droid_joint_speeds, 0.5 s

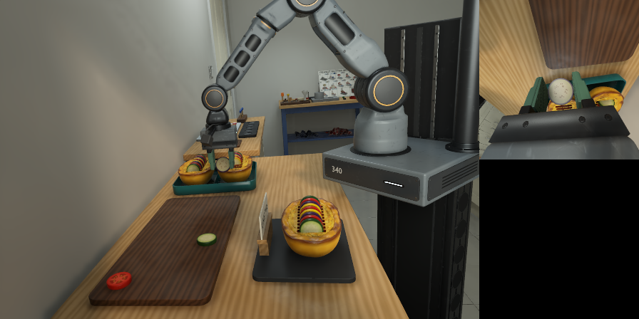R joints 35 31 108 -2 41 95, 422 -254 976, 0 -2 -100, 79 -62 1, 43. Torso joints 578. Base. Camera 902 586 1253, -52 -81 -27, -82 56 -10

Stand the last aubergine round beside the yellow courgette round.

[0.32, 0.07, 0.09, -1.03, -0.09, 0.51, 0.56, 0.000, 0.000, 0.000, 0.000]
